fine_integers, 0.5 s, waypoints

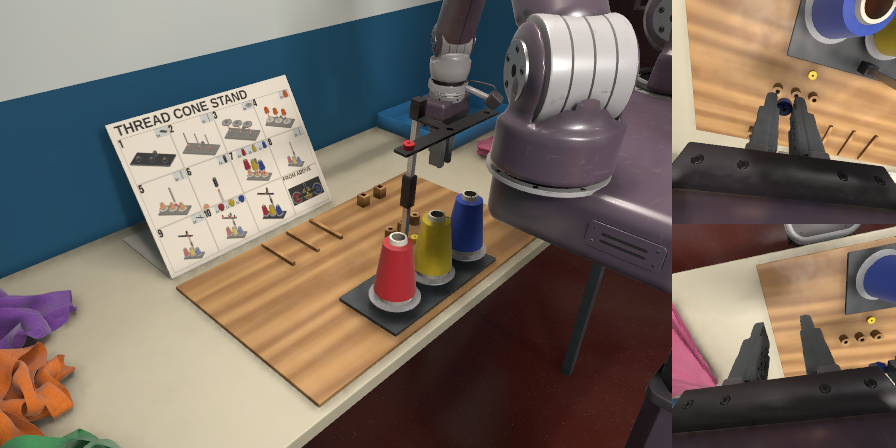R 289 -235 211, -1 0 -100, -1 100 0, 36. L 398 -102 181, 0 0 -100, -8 100 0, 17. Base. Camera -178 746 656, 61 -59 -53, -70 -71 0
28924,-23484,21053,221,-31330,-37,3590,39751,-10154,18073,1244,-31387,12,1676,0,0,0

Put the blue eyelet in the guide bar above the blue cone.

28927,-23478,21067,221,-31339,-18,3590,33035,-7312,33190,537,-31308,-46,1081,-22,-13,0
